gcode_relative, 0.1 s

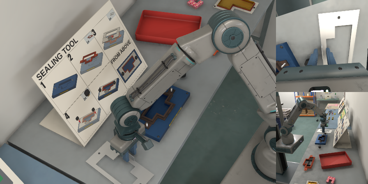R 445 284 21, -1 0 -100, 6 100 0, 24. Base. Camera -48 834 1194, 41 -50 -76, -80 -60 -3

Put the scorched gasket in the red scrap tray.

G91 G1 X0.5 Y-0.6 Z11.4
